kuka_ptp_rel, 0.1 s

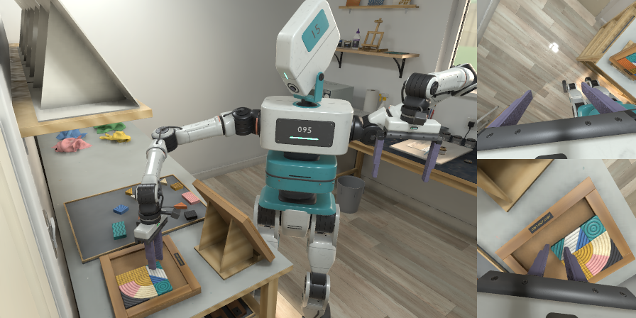R joints 70 65 -82 81 -97 78 -71, 479 -453 49, 1 0 -100, 100 -6 1, 37. L joints -11 130 37 114 -46 91 -138, 340 281 382, 0 0 -100, 0 -100 0, 128. Torso joints 396. Base. Camera 1253 -22 804, -90 -17 -41, -19 98 1

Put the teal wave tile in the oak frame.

R: PTP_REL {A1 0.03, A2 2.10, A3 0.40, A4 0.88, A5 0.49, A6 0.31, A7 1.23}
R: GRIP(59.0)
L: PTP_REL {A1 0.08, A2 0.01, A3 0.03, A4 0.06, A5 0.04, A6 0.02, A7 0.06}
